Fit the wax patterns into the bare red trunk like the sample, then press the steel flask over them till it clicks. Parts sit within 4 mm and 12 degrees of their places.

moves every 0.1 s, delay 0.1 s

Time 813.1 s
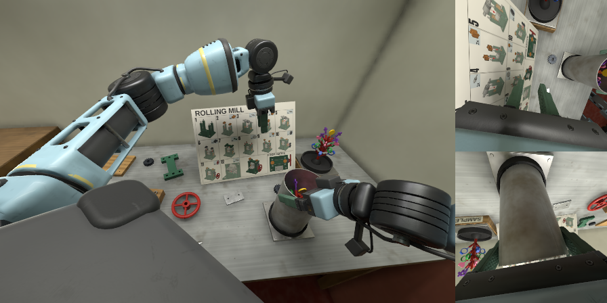C541 R551588314474571566407501463110e616530224 L531572362517598501507500400030e449535340 E536541

hold
hold
R502499496
R503493492
R505485487
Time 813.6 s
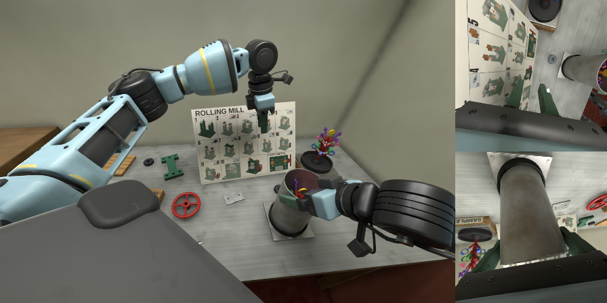C541 R551588312474572565407500463110e617529223 L531572362517598501507500400030e449535340 E536541

R507479482
R508471480e506479475 Le501500500
R509464479e505476472
R508460480e503476472
R507460482e502480474
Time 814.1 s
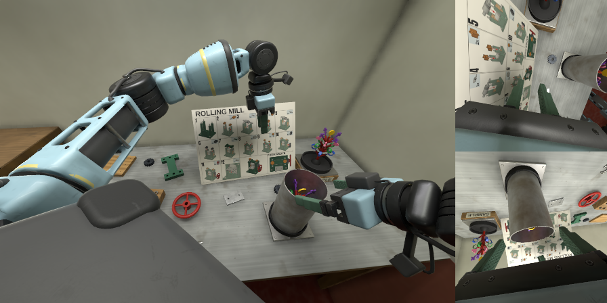C541 R555574303474572565407500463110e620522213 L531573363517598501507500400030e449535340 E536541

R506465486e501484478
R505471489
R503482492
R502488495
R501494498
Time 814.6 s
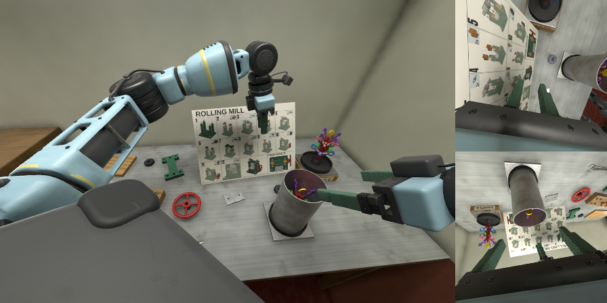C541 R558559296474572564407500463110e621514201 L531573363517598501507500400030e449535340 E536541

hold
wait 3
R500501501
hold
hold
hold
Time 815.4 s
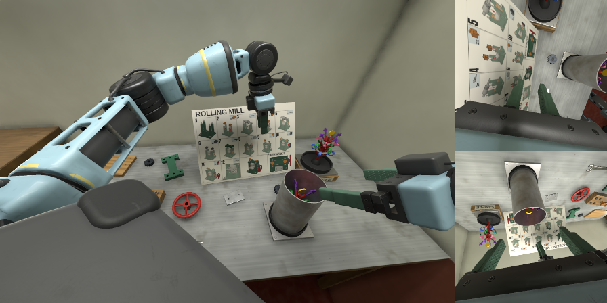C541 R558558296474572564407500463110e621514201 L531573363517598501507500400030e449535340 E536541

hold
hold
hold
hold
hold
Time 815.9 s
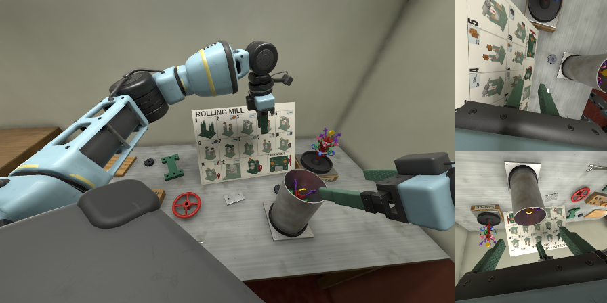C541 R558558296474572564407500463110e621514201 L531573363517598501507500400030e449535340 E536541

hold
hold
hold
hold
hold
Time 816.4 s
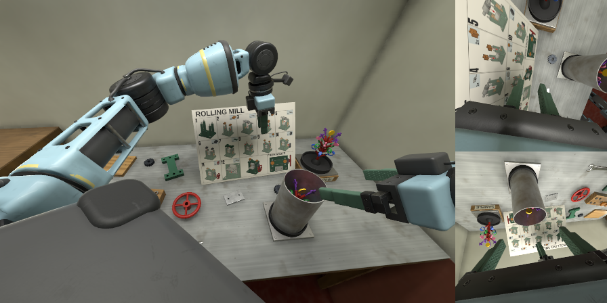C541 R558558296474572564407500463110e621514201 L531573363517598501507500400030e449535340 E536541

done
